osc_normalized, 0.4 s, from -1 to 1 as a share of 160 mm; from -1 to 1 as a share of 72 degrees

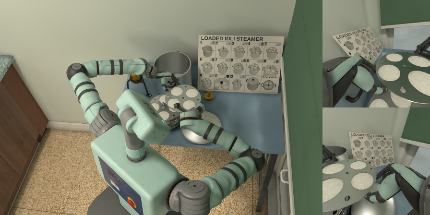R 439 110 179, 15 60 -79, 98 -22 2, 28, tips 13 11 104, 13 67 105, 5 37 62. L 472 273 179, -10 -61 -79, -98 19 -2, 29, tips 13 -11 104, 13 -68 105, 5 -36 62. Base. Camera -232 -557 1412, 37 50 -78, 70 -70 -12

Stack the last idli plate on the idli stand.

[-0.003, -0.003, 0.001, 0.000, 0.000, 0.000, 0.31, -0.002, 0.000, 0.007, -0.003, 0.003, 0.006, 0.000, 0.000, 0.000, -0.003, -0.003, 0.002, 0.000, 0.000, 0.000, 0.31, 0.000, 0.000, 0.000, 0.000, 0.000, 0.000, 0.000, 0.000, 0.000, -0.018, -0.016, 0.040]
